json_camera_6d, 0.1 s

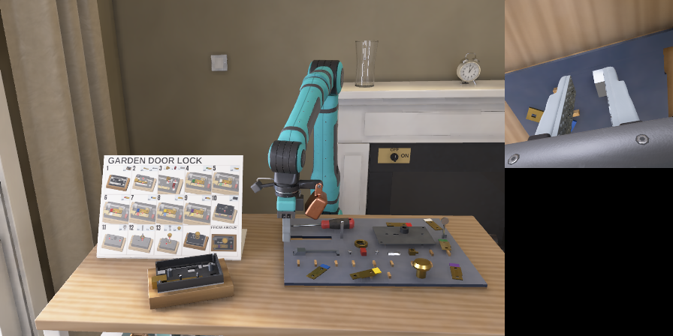R 95 182 1291, 2 94 33, 10 -33 94, 30. Camera 681, -3 -94 -33
{"arm": {"position": [0.095, 0.182, 1.291], "rotation": [-0.994, -0.011, 0.106, 0.104, -0.330, 0.938], "gripper": 0.030}}

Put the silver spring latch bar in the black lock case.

{"arm": {"position": [0.116, 0.195, 1.305], "rotation": [-0.998, 0.007, 0.066, 0.060, -0.333, 0.941], "gripper": 0.030}}
